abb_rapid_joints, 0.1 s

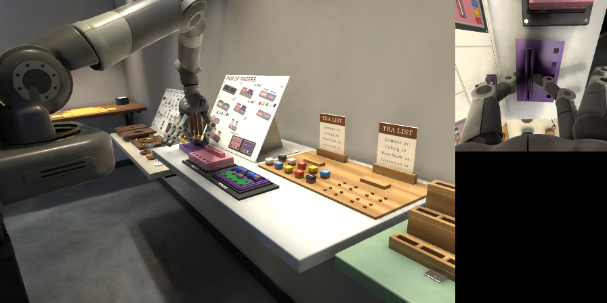R joints 1 64 54 79 -80 85 -128, 612 294 35, -4 -13 -99, -96 26 0, 18, tips 0 -29 176, 30 121 161, 0 12 178, -30 124 158. Torso joints 783. Base. Camera -45 -681 327, 61 74 -29, 76 -65 -7
MoveAbsJ [0.8,64.2,54.0,78.9,-80.5,85.4,-127.8], vmax, fine, tool0;
g_MoveTo 18.5;
Set_thumb [0.0,-29.4,176.3];
Set_index [30.3,120.6,160.7];
Set_middle [0.0,12.4,178.1];
Set_ring [-30.3,123.9,157.7];
Set_torso [783.4];
Set_base [0.0,0.0,0.0];

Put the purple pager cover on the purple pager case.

MoveAbsJ [0.8,63.6,54.1,78.9,-80.2,85.8,-128.1], vmax, fine, tool0;
g_MoveTo 0.0;
Set_thumb [0.0,-3.6,166.4];
Set_index [30.3,114.3,165.9];
Set_middle [0.0,-20.1,158.7];
Set_ring [-30.3,116.1,164.0];
Set_base [-0.1,0.0,0.0];
